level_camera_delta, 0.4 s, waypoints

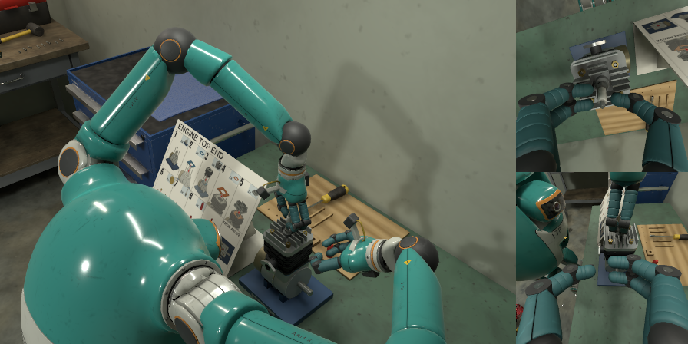R 134 729 696, -59 56 58, 71 1 70, 16, tips 0 -17 129, 12 16 130, -12 16 131. L 77 765 828, 1 100 1, -40 -1 92, 22, tips 0 20 130, 12 -19 130, -12 -19 131. Base. Camera 1017, 0 60 80, 100 0 0

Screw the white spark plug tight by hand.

R500500500500500500501t500499500i500500500m500500500 L500521500500500500501t500500500i500500500m500499499 B500500500
